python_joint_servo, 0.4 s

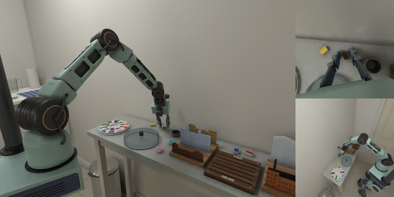R joints -33 51 -21 91 62 27 107, 638 251 35, 33 29 -90, 67 -74 1, 34. Torso joints 366. Base. Camera 59 -591 504, 47 84 -28, 87 -50 -4
arm.servo_j([-0.574, 0.884, -0.365, 1.596, 1.085, 0.477, 1.866])
arm.gripper.move(0.034)
torso.move(0.366)
base.move(0.000, 0.000, 0.000)

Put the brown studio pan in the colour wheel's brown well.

arm.servo_j([-0.568, 0.892, -0.355, 1.595, 1.094, 0.466, 1.858])
